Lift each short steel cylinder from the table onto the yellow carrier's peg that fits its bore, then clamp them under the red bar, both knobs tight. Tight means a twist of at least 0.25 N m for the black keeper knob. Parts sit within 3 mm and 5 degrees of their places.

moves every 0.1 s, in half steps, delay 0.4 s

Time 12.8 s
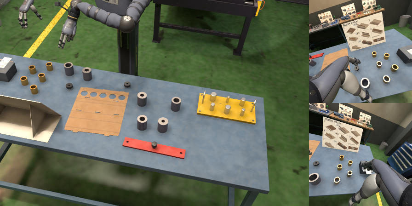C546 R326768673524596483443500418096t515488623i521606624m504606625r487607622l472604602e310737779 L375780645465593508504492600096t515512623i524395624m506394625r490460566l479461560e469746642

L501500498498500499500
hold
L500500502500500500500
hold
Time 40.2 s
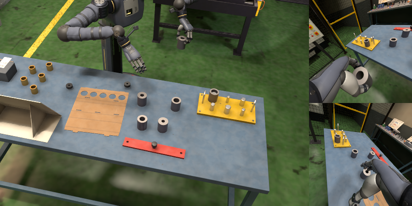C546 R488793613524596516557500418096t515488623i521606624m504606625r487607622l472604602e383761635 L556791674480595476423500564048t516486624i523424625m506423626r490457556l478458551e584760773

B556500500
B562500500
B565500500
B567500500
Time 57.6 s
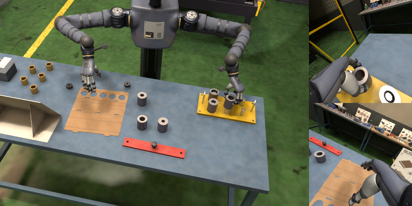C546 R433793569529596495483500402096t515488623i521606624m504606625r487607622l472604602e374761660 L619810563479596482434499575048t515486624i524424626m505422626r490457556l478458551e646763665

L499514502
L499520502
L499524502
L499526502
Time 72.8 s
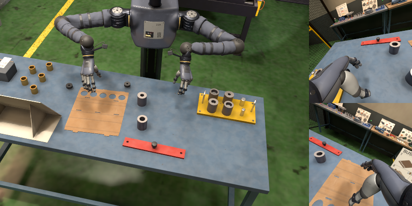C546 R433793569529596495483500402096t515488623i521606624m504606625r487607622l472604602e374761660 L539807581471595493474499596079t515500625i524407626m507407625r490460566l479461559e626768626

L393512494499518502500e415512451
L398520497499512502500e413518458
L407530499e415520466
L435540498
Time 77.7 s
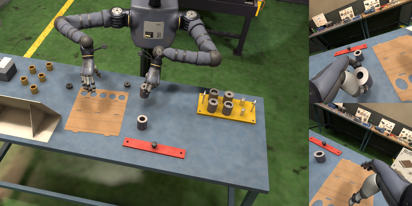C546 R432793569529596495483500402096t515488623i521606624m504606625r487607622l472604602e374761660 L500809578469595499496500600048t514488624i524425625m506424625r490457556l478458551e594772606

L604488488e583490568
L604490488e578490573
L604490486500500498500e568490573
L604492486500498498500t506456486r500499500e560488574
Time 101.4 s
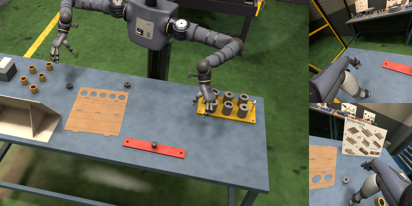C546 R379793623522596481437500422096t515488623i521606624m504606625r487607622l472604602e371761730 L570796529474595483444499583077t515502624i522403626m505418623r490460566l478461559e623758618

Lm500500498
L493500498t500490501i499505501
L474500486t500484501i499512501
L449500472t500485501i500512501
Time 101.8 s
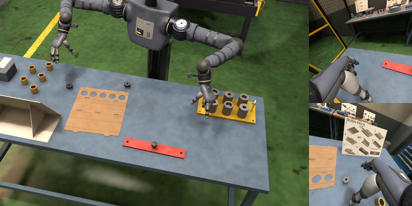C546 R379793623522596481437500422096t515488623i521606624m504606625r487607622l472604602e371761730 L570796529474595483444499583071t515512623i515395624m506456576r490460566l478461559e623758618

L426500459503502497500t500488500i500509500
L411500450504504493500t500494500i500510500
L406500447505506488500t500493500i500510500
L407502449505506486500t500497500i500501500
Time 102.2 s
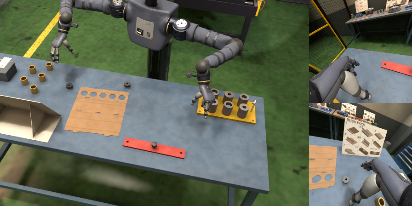C546 R379793623522596481437500422096t515488623i521606624m504606625r487607622l472604602e371761730 L568796528474595483444499583060t515503624i515401626m506457574r490460566l478461559e622759616

L407504449507506486500t501484499i501510500m500500498r500500499l500500499e404510423
L405510450507508486500t500498500i500502500m500500499r500500501l501500500e395506430
L407518449508508483500t500487499i501516499m500500499r500500499l501500499e389504437
L409532451508508483500t500506500i500498499m500500501r500500501l500500501e390506449
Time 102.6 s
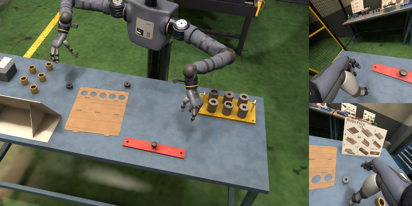C546 R379793623522596481437500422096t515488623i521606624m504606625r487607622l472604602e371761730 L550796518478597487446499584041t515492624i515415626m506457574r490460566l478461559e608764598

L416544453507508486500t500505500e395506461
L428560460505506486500l500500501
L447578470503506489500
L466586482502504493500
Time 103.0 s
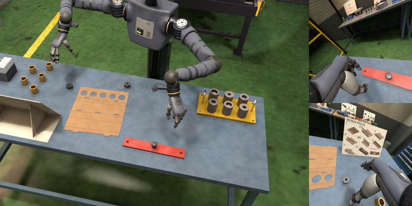C546 R379793623522596481437500422096t515488623i521606624m504606625r487607622l472604602e371761730 L530799507489599494451499587029t515483624i515422626m506456573r490460566l479461559e585766583

L485574491
L497552497
L502526500
L502508501
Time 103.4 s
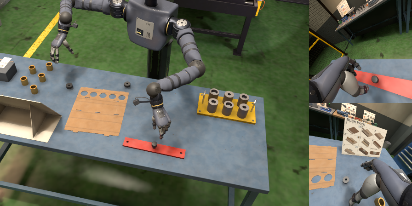C546 R379793623522596481437500422096t515488623i521606624m504606625r487607622l472604602e371762730 L515811499499600500456500590035t515488624i515419625m506456574r490460566l479461560e565769576

hold
hold
L500518500t500494500i500505500
L500534500
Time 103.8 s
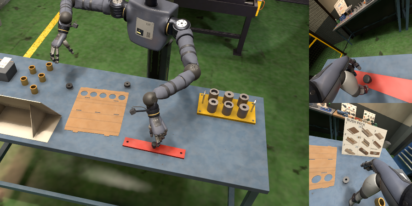C546 R379793623522596481437500422096t515488623i521606624m504606625r487607622l472604602e371762730 L513823498500600500456500590036t515488624i515419625m506456574r490460566l479461560e561774576

L500540500i500505500
L500534500t500496500i500504500
L500522500t500497500i500504500
Lt500497500i500504500
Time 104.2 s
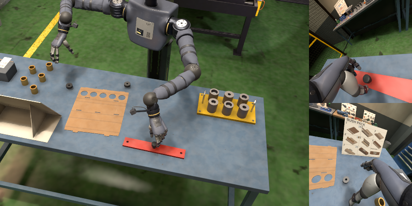C546 R379793623522596481437500422096t515488623i521606624m504606625r487607622l472604602e371762730 L513825498500600500456500590032t515486624i515421625m506456574r490460566l479461560e561776577

Lt500496500i500504500
Lt500496500i500504500
Lt500496500
Lt500496500i500503500
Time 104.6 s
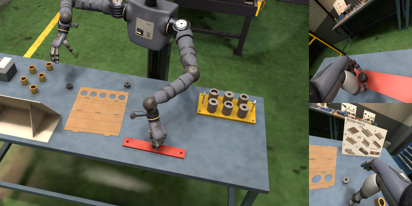C546 R379793623522596481437500422096t515488623i521606624m504606625r487607622l472604602e371762730 L513831498500600500456500590024t515481624i515426625m506456574r490460566l479461560e560778577

Lt499496500i499503500
Lt499501500i499503500
Li500503500
Lt500501500i500504501
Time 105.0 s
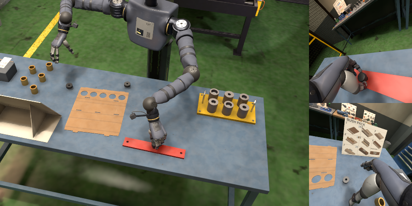C546 R379793623522596481437500422096t515488623i521606624m504606625r487607622l472604602e371762730 L513831498500600500456500590019t516477624i515430625m506456574r490460566l479461560e560778577

Li500504500
Li500505500
Lt500491498i501509497r500500499
Lt502475493i504523492m500500497r500500497l500500498
Lt504462485i507535483l501500497
Lt505459482i508538479m500500497r500500497
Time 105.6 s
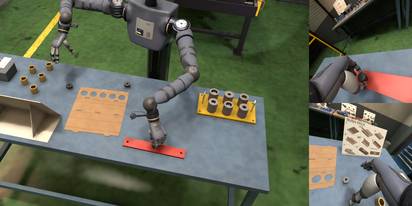C546 R379793623522596481437500422096t515488623i521606624m504606625r487607622l472604602e371762730 L513831498500600500456500590015t515476624i515436625m506456574r490460566l479461560e560778577

Lt505459482i508538479m500500497r500500497l501499497
Lm500500497r500500497
L500496500500502500500t504460482i508539479m500500497r500500497l500500498
L500490500m500500497r500500497l500500498
L500474500
L500452500m500500497r500499497l500499498
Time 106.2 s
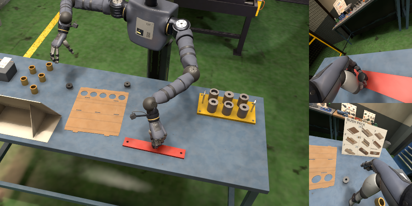C546 R379793623522596481437500422096t515488623i521606624m504606625r487607622l472604602e371762730 L513831498500600500456500590013t516474624i515437625m506456570r490460562l479461556e560778577

L500430502e505466495
L499412502m500500497l500499498e502458493
L499404502e500456494
L500406502t506460482m500499498r499499499l500499499
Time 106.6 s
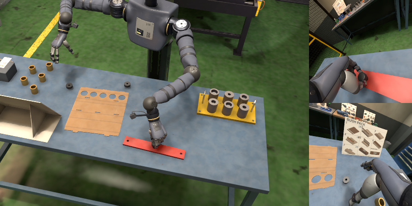C546 R379793622522596482437500422096t515488623i521606624m504606625r487607622l472604602e371762730 L513830498500600500457500590013t515474624i515436625m507456567r491460559l479460554e561777577

L500410500
L500418500
L499434502r500498499
L499452502
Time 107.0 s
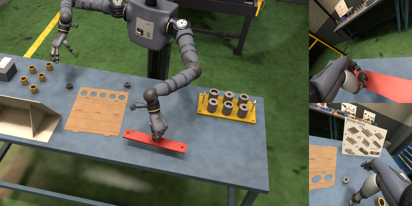C546 R379793623522596482437500422096t515488623i521606624m504606625r487607622l472604602e371761730 L513813498500600500457500590013t514474624i515436625m507456564r491459557l479459552e562770576

L500472502
hold
hold
hold
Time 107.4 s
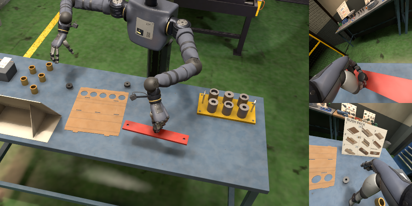C546 R379793623522596481437500422096t515488623i521606624m504606625r487607622l472604602e371761730 L513797498500600500457500590013t515474624i515436625m507455563r490458556l478459551e561763575

hold
hold
L499494502
hold
hold
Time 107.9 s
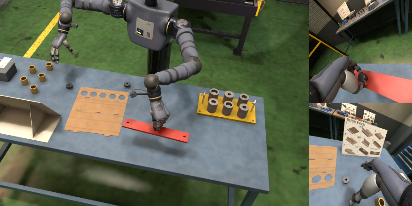C546 R379793622522596481437500422096t515488623i521606624m504606625r487607622l472604602e371761730 L513794498500600500457500590013t515474624i515436625m507455563r490457556l478459551e560762575

hold
B496500502
B486500507
B472500515
B459499523
R509492510 L512488514 B449499529
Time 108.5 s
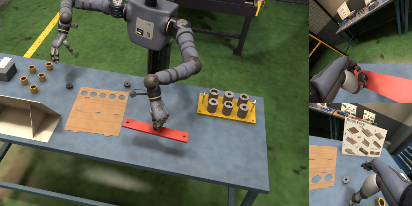C546 R379793622523596482437500422096t515488623i521606624m504606625r487607622l472604602e371761730 L513794498500600500457500590013t515474624i515436625m507455563r490457556l478459551e561762576

L511488512 B442498531
B440498531
B444498529
B451499525
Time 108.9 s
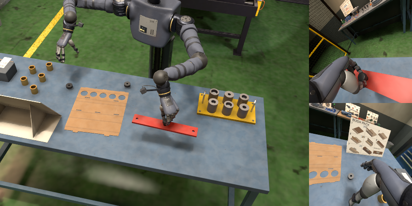C546 R389793627524596483441500419096t515488623i521606624m504606625r487607622l472604602e375761734 L529794510500600501452500588013t515474624i515436625m507455563r490457556l478459551e570762587

B461499519
B474500513
R496502499 L495498497
hold
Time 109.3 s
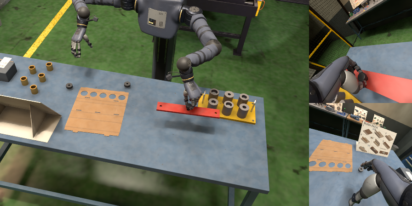C546 R408792640525596485449499414096t515488623i521606624m504606625r487607622l472604602e383761743 L559793536500600500444500583013t515474624i515436625m507455563r490457556l478459551e592762616

R494506493
hold
hold
hold
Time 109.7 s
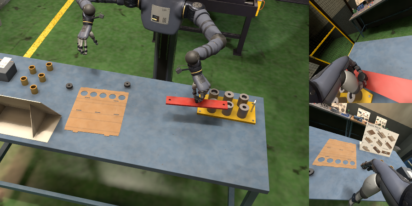C546 R414792645525596485452499413096t515488623i521606624m504606625r487607622l472604602e387761749 L568793546499600500442500581013t515474624i515437625m507455563r490457556l478459551e601762630

hold
L498498499
Lt507460482
hold
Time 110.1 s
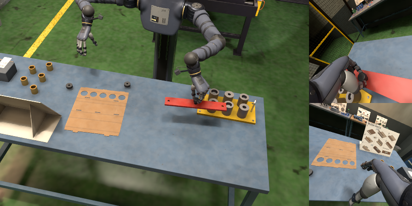C546 R414793644525596486452500412096t515488623i521606624m504606625r487607622l472604602e387761749 L567794545500600500442500581013t515474624i515436625m507455563r490457556l478459551e600762629

L505494505
L522494515
L543496524
L567496537500502500500
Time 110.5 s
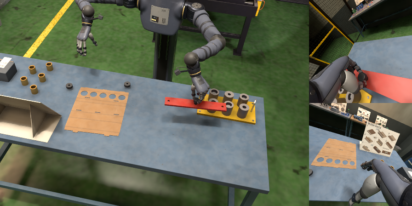C546 R414793644525596486452500412096t515488623i521606624m504606625r487607622l472604602e387761749 L567794545500600500442500581013t516474624i515437625m507455563r490457556l478459551e600762629

L584496545500504500500
L591494549500506500500
L589494552500506500500
L589498552500506500500
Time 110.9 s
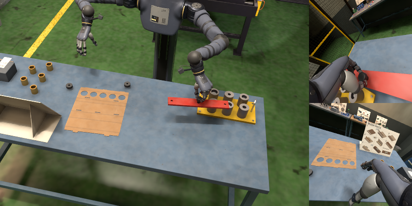C546 R413793644525596486452500412096t515488623i521606624m504606625r487607622l472604602e387761749 L573794548500600500442500581013t518474624i515437625m507455563r490457556l478459551e606762631

L589498550500506500500t503460482
L589500550500506500500
L588502548500506500500
L582506545500506500500
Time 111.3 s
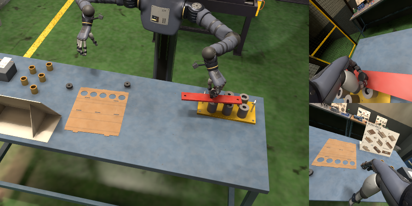C546 R414793644525596486452500412096t515488623i521606624m504606625r487607622l472604602e387761749 L593794558500600499445501584013t518474624i515437625m507455563r490457556l478459551e625764641

L572512540
L551516528
L527518518
L510510508
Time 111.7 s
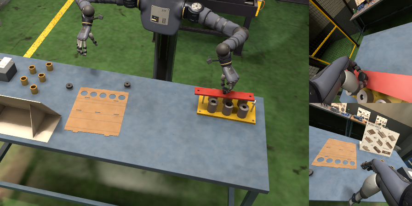C546 R414793644525596486452500412096t515488623i521606624m504606625r487607622l472604602e387761749 L612795569500600499449501586013t517474624i515436625m507455563r490457556l478459551e640764656

hold
hold
hold
L498496500502508500500
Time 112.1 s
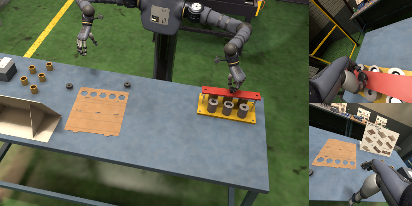C546 R414793644525596486452500412096t515488623i521606624m504606625r487607622l472604602e387761749 L622799574500600499450501587013t517474624i515436625m507455563r490457556l478459551e647763667

L498498499502514500500
hold
hold
hold
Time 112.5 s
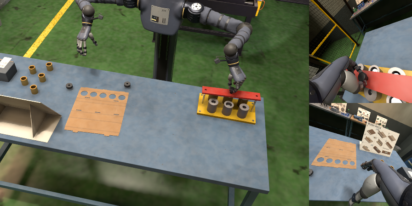C546 R414793644525596486452500412096t515488623i521606624m504606625r487607622l472604602e387761749 L621800574500600500452500588013t517474624i515436625m507455563r490457556l478459551e648763667

L499498502500500498500
L499502502t503460482
L499504502501500498500
L500502502
